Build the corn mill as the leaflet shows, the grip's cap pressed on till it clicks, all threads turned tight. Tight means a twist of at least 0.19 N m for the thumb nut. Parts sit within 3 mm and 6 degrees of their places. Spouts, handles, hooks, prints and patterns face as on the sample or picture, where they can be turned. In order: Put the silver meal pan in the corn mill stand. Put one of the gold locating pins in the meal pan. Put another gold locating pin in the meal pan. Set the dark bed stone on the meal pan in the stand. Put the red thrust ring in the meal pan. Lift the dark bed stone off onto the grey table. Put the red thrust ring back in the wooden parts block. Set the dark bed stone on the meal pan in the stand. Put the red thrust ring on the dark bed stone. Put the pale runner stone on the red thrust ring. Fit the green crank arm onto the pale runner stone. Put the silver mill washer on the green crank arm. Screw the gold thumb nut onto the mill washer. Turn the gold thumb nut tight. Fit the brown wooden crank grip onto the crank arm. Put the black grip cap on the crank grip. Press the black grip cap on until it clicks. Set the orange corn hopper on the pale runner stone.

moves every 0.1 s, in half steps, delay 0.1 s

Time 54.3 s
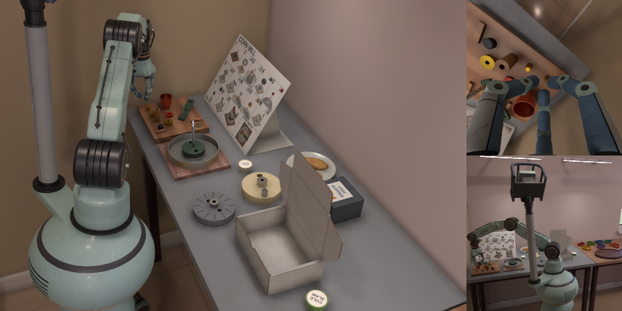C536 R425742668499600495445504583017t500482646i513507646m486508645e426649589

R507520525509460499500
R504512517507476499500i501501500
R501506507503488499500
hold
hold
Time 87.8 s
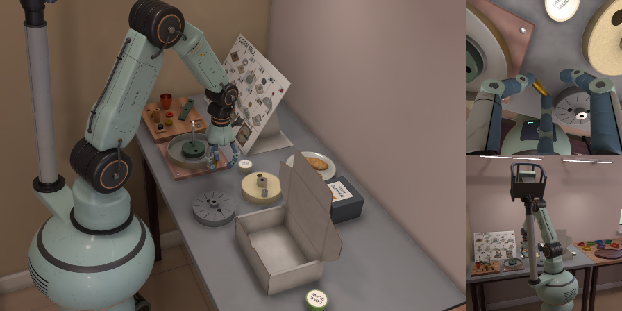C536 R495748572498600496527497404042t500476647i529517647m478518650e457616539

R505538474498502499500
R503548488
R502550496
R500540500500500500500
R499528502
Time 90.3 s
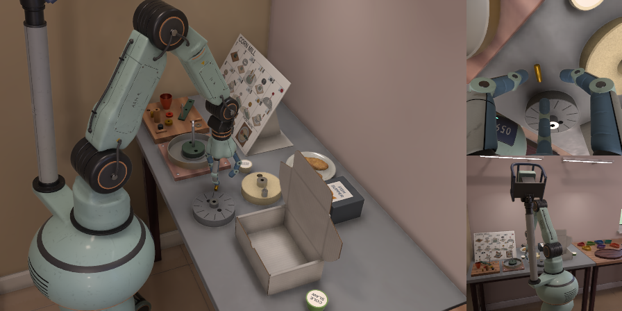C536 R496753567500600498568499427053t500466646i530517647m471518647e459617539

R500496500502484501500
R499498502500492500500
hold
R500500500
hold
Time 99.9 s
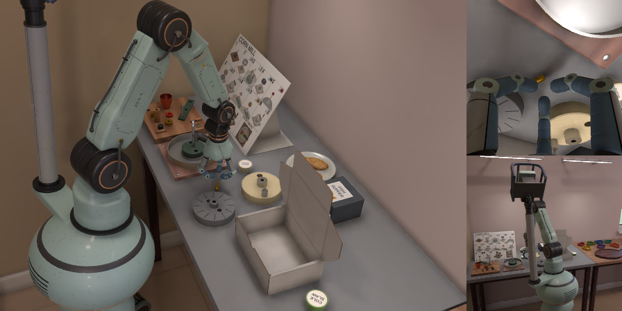C536 R494757571501600500593500537021t500482633i516509632m484509632e461619543

R501524498
R501526498499502502500
R500524500
R500524500
R500522500
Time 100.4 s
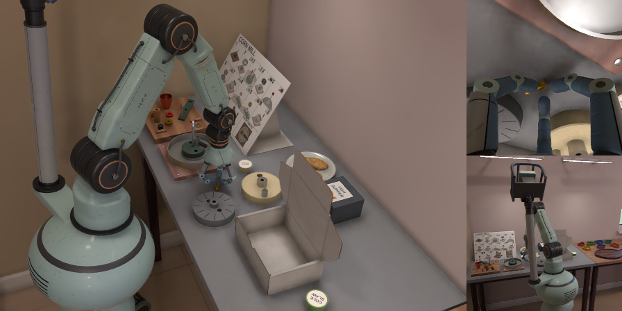C536 R494763571499600499594501535021t500482633i516509632m484509632e464622546

R500520500
R500518500
hold
hold
Rt500505500i496498500m504498500
hold
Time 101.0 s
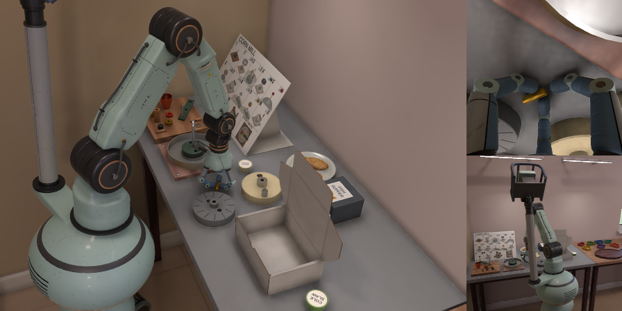C536 R494767571499600499594501535020t500482632i516509632m484509632e467625548

hold
Ri496498501
Rt500498501i496498501m499500501
Ri496498500
Ri496498500m499500500
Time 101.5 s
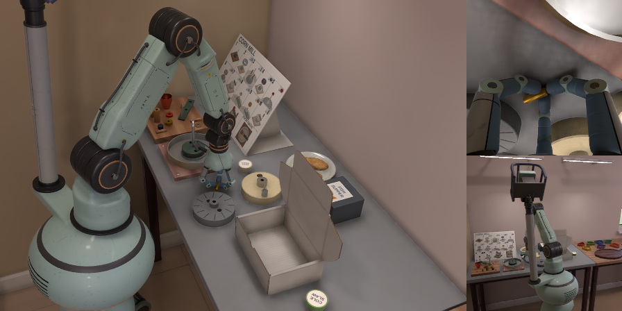C536 R494767571499600499594501535011t500486632i510506632m487508632e467625548

Rt500499500i496498500
Ri500501500
Rt500502499i498499498m503498498
Rt500504498i496498497m506497497
R500502500
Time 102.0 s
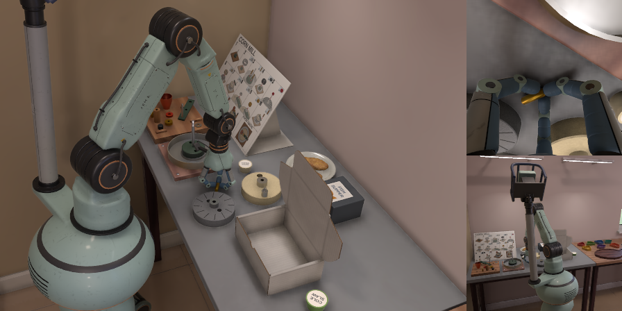C536 R494767571499600499594501535009t500485632i506504632m487508632e467625548

hold
Ri498499499m503498499
Ri499499499m501498499
Rt500502500
hold
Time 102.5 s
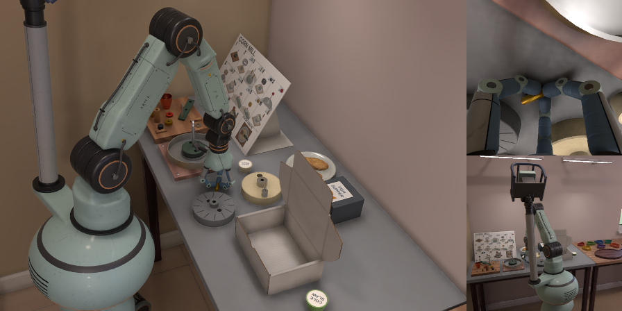C536 R494767571499600499594501535006t500486631i505503631m489507631e467625548

R500500500
R500496500t500502499m502497499
R500490500
R500484500
R500480500
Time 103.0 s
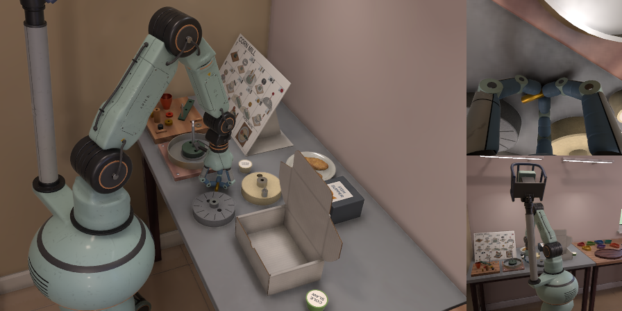C536 R494766571499600499594501535007t500486632i505503631m488507632e466625547

R500470500
R500464500
R500466500
R500474500
R500486500t500503498i498499499m503497498
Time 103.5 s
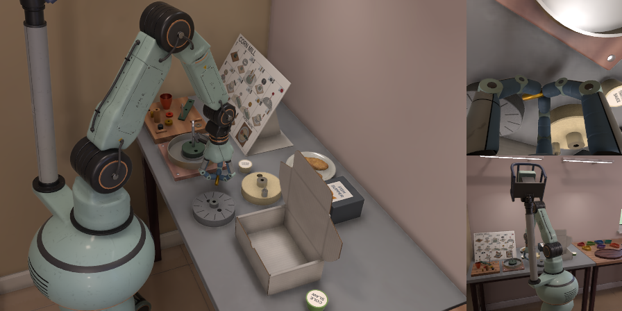C536 R494758571499600499594501535006t500486632i505503631m488507632e462620543

hold
hold
R500488500
R500474500m504496497
R497460503506498502500t500504498
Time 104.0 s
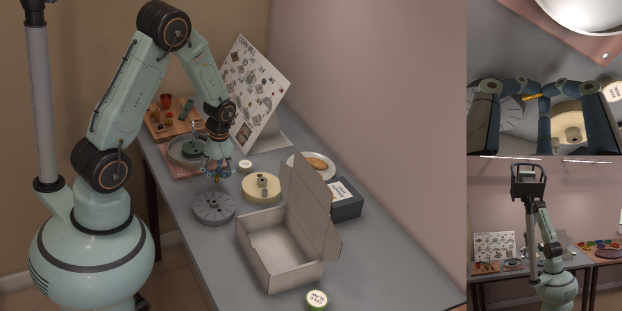C536 R494756571499600499594501535006t500487632i505503631m488507632e460618542

R495456507513494506500
R492468509520490509500
R488486512527488509500
R489494515530488511500
R489496515531488509500
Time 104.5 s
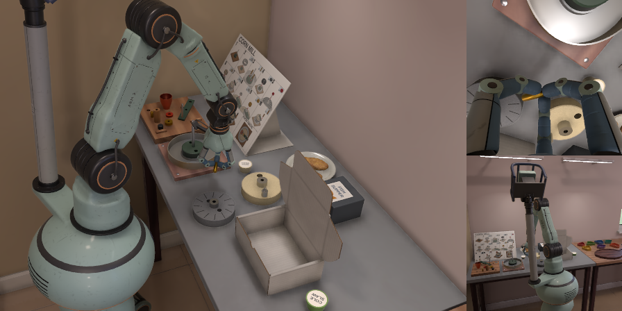C536 R492747573494599514591500541006t500487632i505503631m488507632e455614535

R487496514532488507500i498499499
R487496516534486508500
R488496517534486508500
R488496517534488508500
R488494517533488505500
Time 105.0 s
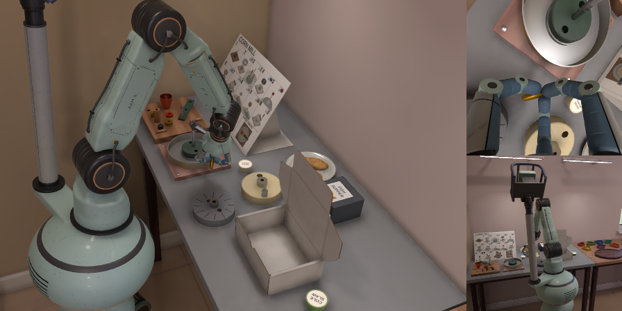C536 R488746579483590541586493551006t500487632i505503631m488507632e459615533

R488496517535488504500
R488496517535490504500
R487498516533490503500
R487496516533490503500
R488496517533492503500
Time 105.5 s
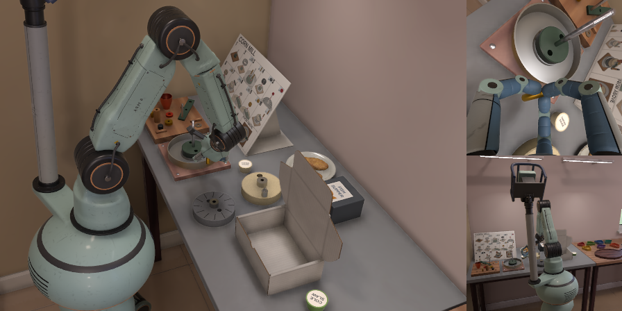C536 R484744585473569567581478555006t500487632i505503631m488507632e470621532

R488498517536492502500
R486498518536492502500
R486498518534492502500
R486498518534494502500
R488498517534496502500
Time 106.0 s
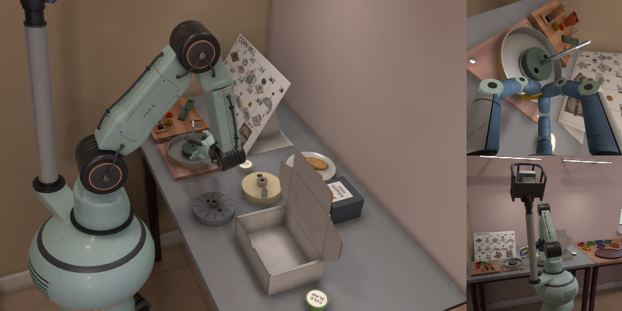C536 R481742590467546582578464552006t500487632i505503631m488507632e480629534

R488498517532496501500
R487500520526498500500
R485502524517498501500
R486504529509498499500
R487506531
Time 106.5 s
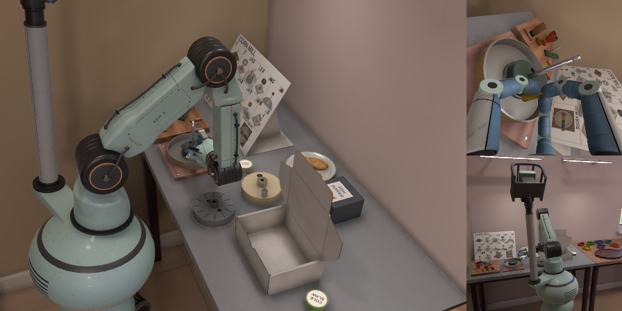C536 R477741596464523590576452543006t500487632i505503631m488507632e489641540

R488504528502500501500
R491502522
R494502513m504495496
hold
hold
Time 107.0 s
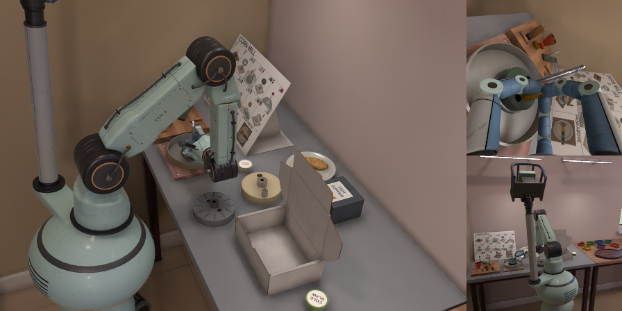C536 R474742602464522591576451542006t500487632i505503631m488507632e488642544

hold
R500504500503500499500
R498508499506500501500
R498510499508500501500
R498510499506500501500
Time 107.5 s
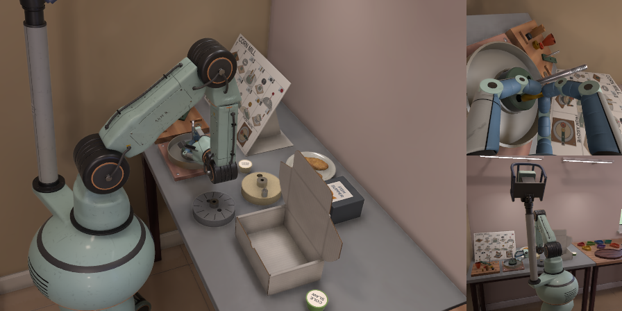C536 R474743602464519591577450541005t500487632i505503631m488507632e491645544

R500508500504500500500
R500508500
R500508500
R500506500
hold
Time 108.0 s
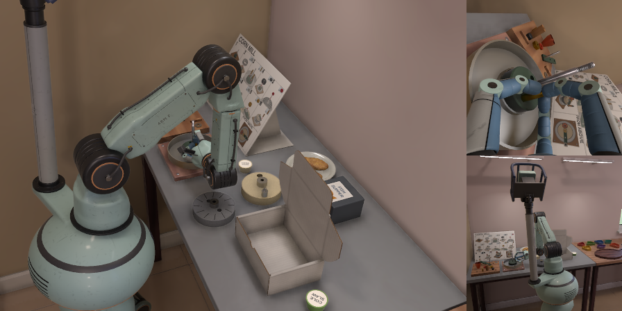C536 R474746602464517592577449539005t500487632i505503631m488507632e492648545

hold
R500504500
R500506500
R500506500
R500506500
